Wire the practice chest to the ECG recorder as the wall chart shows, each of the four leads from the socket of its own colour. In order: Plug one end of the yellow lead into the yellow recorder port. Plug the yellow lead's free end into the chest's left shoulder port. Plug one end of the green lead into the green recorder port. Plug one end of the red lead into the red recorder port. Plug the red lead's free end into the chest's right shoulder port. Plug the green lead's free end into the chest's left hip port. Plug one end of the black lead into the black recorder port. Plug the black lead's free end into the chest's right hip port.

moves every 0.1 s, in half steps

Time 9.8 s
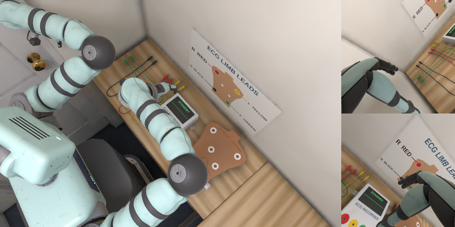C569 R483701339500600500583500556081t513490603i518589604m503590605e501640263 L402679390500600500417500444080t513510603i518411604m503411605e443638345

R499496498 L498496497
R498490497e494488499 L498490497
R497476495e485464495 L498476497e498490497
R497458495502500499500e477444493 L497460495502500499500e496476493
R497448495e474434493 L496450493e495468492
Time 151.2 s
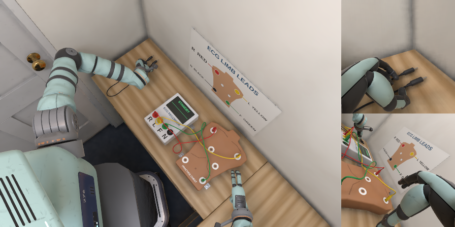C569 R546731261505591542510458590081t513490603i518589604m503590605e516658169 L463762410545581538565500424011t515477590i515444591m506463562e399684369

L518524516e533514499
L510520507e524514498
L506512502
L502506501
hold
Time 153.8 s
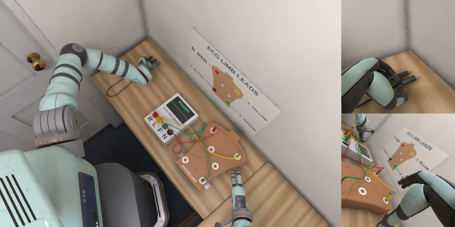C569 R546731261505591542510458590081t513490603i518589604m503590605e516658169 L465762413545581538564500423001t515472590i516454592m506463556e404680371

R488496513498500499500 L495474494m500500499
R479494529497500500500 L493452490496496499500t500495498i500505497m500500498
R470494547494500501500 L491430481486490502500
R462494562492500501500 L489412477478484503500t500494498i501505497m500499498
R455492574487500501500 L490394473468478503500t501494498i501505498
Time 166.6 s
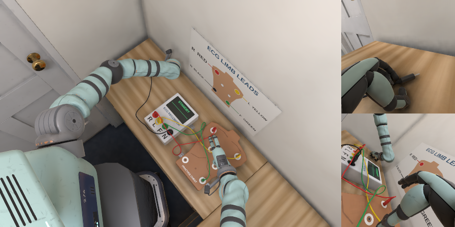C569 R530731294494591542486457589081t513490603i518589604m503590605e515655203 L464767412494581558599500511010t515477590i515445591m505463562e435694362

hold
hold
L497498498t499495500i500504500
L494498498t500495500
hold
Li500504501
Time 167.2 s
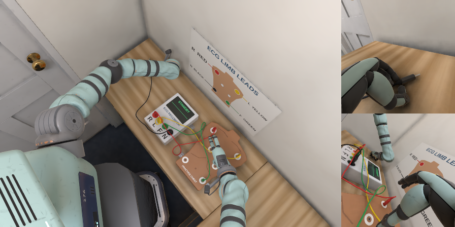C569 R530731294494591542486458590081t513490603i518589604m503590605e515655203 L464767412494581558599499511005t515473590i515448591m505463562e434694363

Lt499498500i500504501
hold
Lt500498500i501505500
L500496497t500497500i501505500
L498490496i501505500
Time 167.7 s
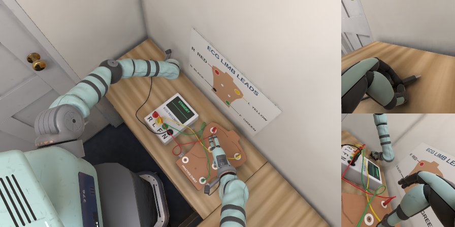C569 R530731294494591542486458590081t513490603i518589604m503590605e515655203 L464767412494581558599500511000t515471590i516453592m505463562e434694363

L497482498t500500499i500501499
L498472496t500498498i500502498m500500498
L498468493t500497499i500503498m500500497
L499476494
Lm500500497
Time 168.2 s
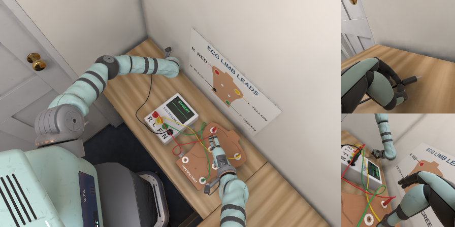C569 R530731294494591542486458590081t513490603i518589604m503590605e515655203 L464762412494581559599500511000t514470590i516455591m505463560e431691365

Lm500500497
hold
L498492496t501496498i501504498m500500498
L497474490498498499500m500500498
L497452483497496498500m500500498
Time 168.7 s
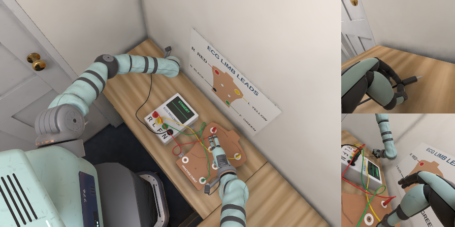C569 R530731294494591542486458590081t513490603i518589604m503590605e515655203 L464759411494581558599499512000t515470590i516455592m505463556e430690366

L498430476492494494500t501495498i501505498m500500498
L497414470488490489500t501494497i501506497m500500498
L496398465483486485500t501493497m500499498
L495388459480484483500t501492496i501508495
L495388446477482481500t501491496m500499499
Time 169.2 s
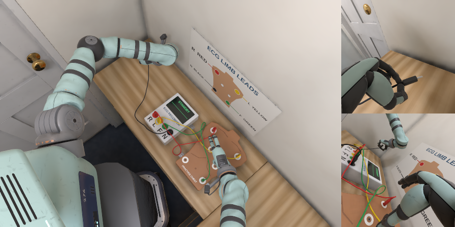C569 R530731294494591542486458590081t513490603i518589604m503590605e515655203 L463736402499588548597490522000t515470590i516455592m505462554e421671374

L491398431475480479500t501490495i501509494
L484426411474480478500
L478456392472478477500
L475476382472478477500
L475490379471478476500
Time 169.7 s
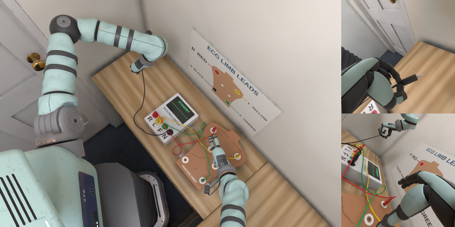C569 R530731294494591542486458590081t513490603i518589604m503590605e515655203 L460720377511595528588477542000t514469590i517456591m505462553e409649375

L476496378469478475500
L476498378469478475500
L476498378469478475500
L477496379469476475500
L487498379469476475500
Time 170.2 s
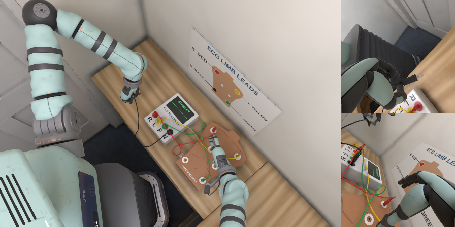C569 R530731294494591542486458590081t513490603i518589604m503590605e515655203 L454720343531595507570473566000t514469590i517456591m505462553e404627368

L503498381469478475500
L532498389470478473500
L559500400470478473500
L581500411470478473500
L592498419472480474500
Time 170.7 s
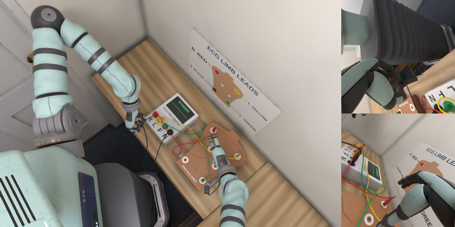C569 R530731294494591542486458590081t513490603i518589604m503590605e515655204 L466720314552585491549479585000t514469590i517456591m505462553e405641373

L595498421472480474500
L597502420473480475500
L594516423476480475500
L586534427478482476500
L564560447478484479500
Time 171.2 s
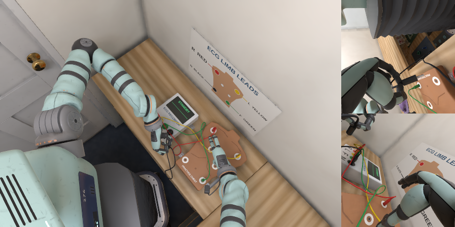C569 R530731294494591542486458590081t513490603i518589604m503590605e515655203 L492724294571569484530491595000t514469590i517456591m505462553e418680372

L541582468481484481500
L531580481488488486500
L529562487492492491500
L534536488
L534514491500498497500
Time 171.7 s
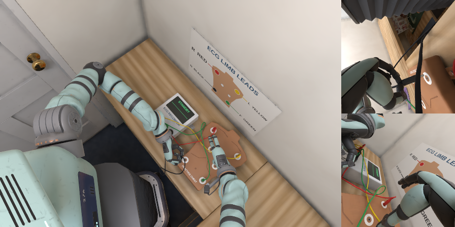C569 R530731294494591542486458590081t513490603i518589604m503590605e515655203 L503742289579559483521500598000t514469590i517456591m505462553e419699363

L522504494t502492496i500507496
Lt501495498i499505498m500500499
Lt501496498i499504498
Lm500501500
Lm500500501
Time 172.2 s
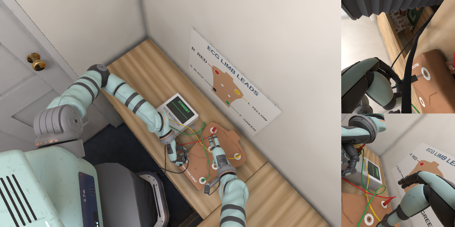C569 R530731294494591542486458590081t513490603i518589604m503590605e515655203 L506742289579559484520500598000t514470591i516456592m505462552e421700362

hold
hold
L501500496494500495500
L503504492487500491500
L502506494488498489500
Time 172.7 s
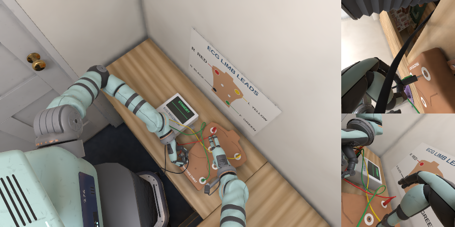C569 R530731294494591542486458590081t513490603i518589604m503590605e515655204 L506743288582554480520505598000t514470591i516456592m505462553e420701361

L501504496492498491500
hold
hold
hold
L498500496
L499502494
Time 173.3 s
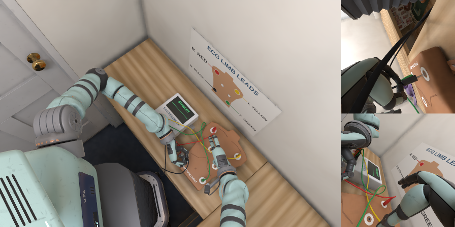C569 R530731294494591542486458590081t513490603i518589604m503590605e515655204 L507744288583551480520507598000t514470591i516456592m505462553e419704360

L498504496
L498504499
L497504500503500502500
L494502501506500505500
L494502501510502510500
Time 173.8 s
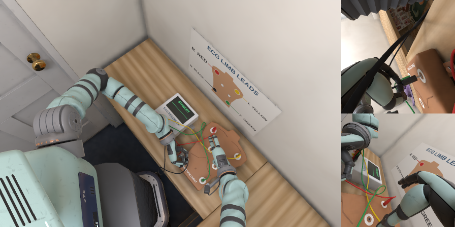C569 R530731294494591542486458590081t513490603i518589604m503590605e515655204 L506746288583553481520505598000t513470591i516456592m505462553e419703360

L496504499513502512500
L498504499510500507500t502494497i501505497
Lt502495498i501505498
Lt501494497i501506497
Lt501493497m500500499
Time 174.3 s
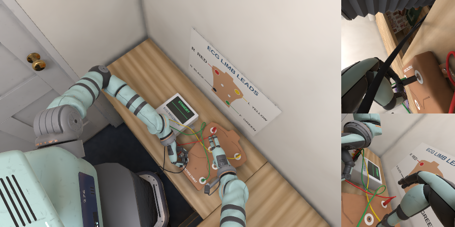C569 R530731294494591542486458590081t513490603i518589604m503590605e515655204 L506747288579559484520500598000t514470590i516456592m505462553e422701361

Lt502491496i502508495
L498500499t502490495i502509494
L497502500t502489495i502510494
L497506500
L498510499
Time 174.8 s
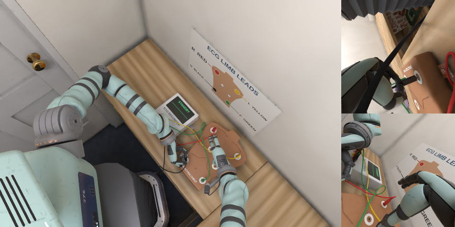C569 R530731294494591542486458590081t513490603i518589604m503590605e515655204 L506747288579558484520500598000t514469591i516455592m505462552e422701361

L499512502t502489494
L499512502
L500510500
L500512500
hold
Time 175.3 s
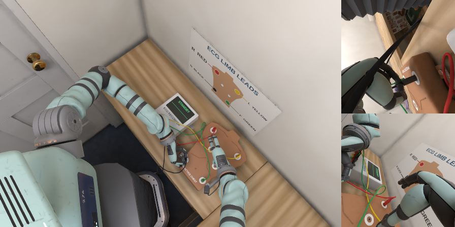C569 R530731294494591542486458589081t513490603i518589604m503590605e515656204 L506748289580558484520500598000t514469590i516455592m505462552e422701361

hold
L500506500t502491496i502510495
L498502499t501492496i501508496
L500498497t501494497i501507497
L500494497i501506497
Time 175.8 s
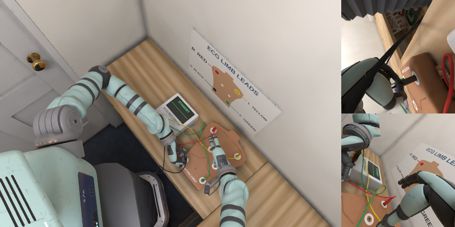C569 R530731294494591542486458590081t513490603i518589604m503590605e515656204 L506748289579559484520500598000t514469590i516455592m505462552e422701361

L500490497t501495498i501505498
L500488497t501497499i501504498m500500501
Lm500500502
L498492496
Lm500501502
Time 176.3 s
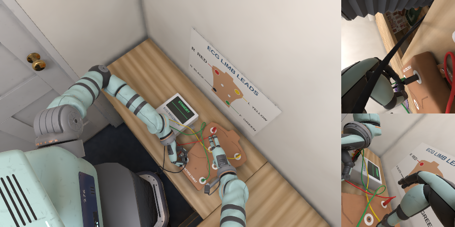C569 R530731294494591542486458590081t513490603i518589604m503590605e515655203 L506747289579559484520500598000t515470591i516456592m505462554e422701361

Lm500501502
Li500503498
R497492498 Lt499502500i499497500m500500502
R497486498 L496496499t498511501i498485500m500500504
R500478497 L482492501t497516500i497478500
R500472497 L468486503t498515499i498481499m500500502
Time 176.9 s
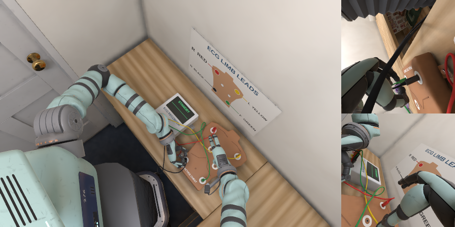C569 R530728294494591542486458590081t513490603i518589604m503590605e515653203 L504747289579559484520500598012t514478592i514444592m505463559e420700362

R498464493 L461468506502502501500t499511499m500500504
R498458489 L461448506502506504500
R501456478 L472432504504514511500
R504454471 L483424503507522518500
R508452466 L491424498509526519500
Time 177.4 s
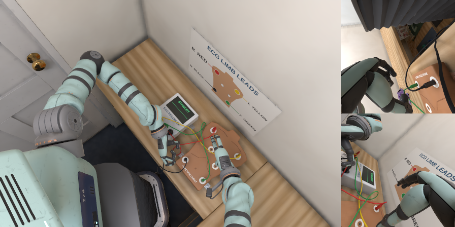C569 R531718290494591542486458590081t513490603i518589604m503590605e516644198 L496733291573565479529499596028t513489591i513433591m505463562e420686369

R507454463 L496426499509528519500
R506456462 L496428499507528520500
R505456464 L496426499507526520500
R503462465 L496430499509524519500
R503468470 L497436498508522516500
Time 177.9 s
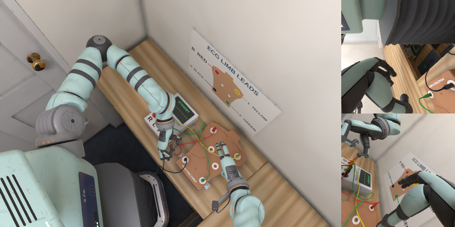C569 R533706281494591542486457589081t513490603i518589604m503590605e515633190 L494714291553579469552499585028t513489591i513433591m505463563e432671372

R502476477 L500446497504516511500
R501484486 L500460497502512507500
R500492493 L498478499502506504500
R498496496
hold
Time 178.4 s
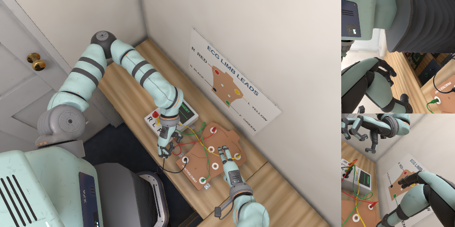C569 R534703278494591542486458590081t513490603i518589604m503590605e514630187 L493706291545583467560500580028t513489591i513433591m505463563e437666372

hold
hold
hold
hold
hold
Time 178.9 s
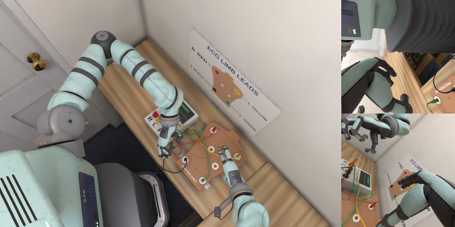C569 R534703278494591542486458590081t513490603i518589604m503590605e514630187 L493706291545583467560500580028t513489591i513433591m505463563e437666372

hold
hold
hold
hold
hold
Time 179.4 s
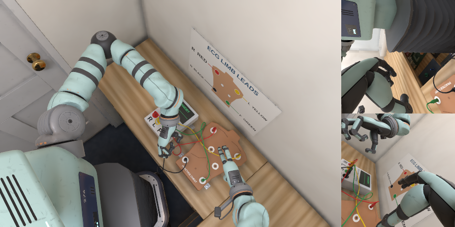C569 R534703278494591542486458590081t513490603i518589604m503590605e514630187 L494706291545583467560500580028t513489591i513433591m505463563e437666372

done
